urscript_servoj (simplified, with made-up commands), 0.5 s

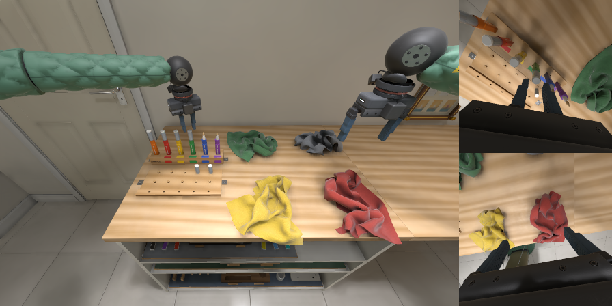R joints 103 78 -83 130 -75 103 -127, 536 -400 260, 0 0 -100, 0 -100 0, 110. L joints 108 42 -104 109 102 -84 -88, 735 141 180, 0 0 -100, 46 -89 0, 28. Torso joints 563. Base. Camera 146 -5 532, 77 -2 -64, -3 -100 0
right: servoj([1.7962, 1.3696, -1.4476, 2.2703, -1.3160, 1.8000, -2.2090])
right: rq_move(0)
left: servoj([1.8874, 0.7312, -1.8163, 1.8980, 1.7756, -1.4609, -1.5377])
left: rq_move(189)
set_torso([0.563])
set_base([0.000, 0.000, 0.0000])

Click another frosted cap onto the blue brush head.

right: servoj([1.7968, 1.3678, -1.4474, 2.2682, -1.3152, 1.8011, -2.2089])
left: servoj([1.8650, 0.7480, -1.8439, 2.0563, 1.7221, -1.4054, -1.3985])
set_torso([0.562])
set_base([0.000, 0.000, -0.0003])
